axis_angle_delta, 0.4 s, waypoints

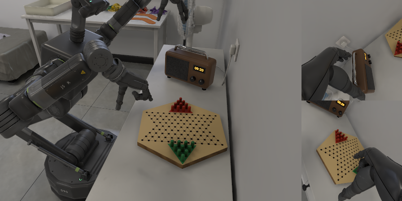R 496 -301 173, 0 0 -100, 74 67 0, 72, tips 15 -12 123, 15 105 124, 6 43 75, -10 40 66, -22 39 60. L 512 137 330, 0 0 -100, -100 0 0, 96, tips 15 12 123, 21 -106 124, 4 -106 125, -13 -107 122, -28 -104 102. Base. Camera 734 -895 625, -24 78 -57, 96 29 0

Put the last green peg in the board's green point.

right position: -0.2 0.0 0.0; rotation: 0.47 0.84 0.27 0.2; thumb: 0.0 0.0 0.0; index: 0.0 0.0 0.0; middle: 0.0 0.0 -0.1; ring: 0.0 0.0 0.0; little: 0.0 0.0 0.0
left position: 0.0 0.0 0.0
base: 0.0 0.0 0.0
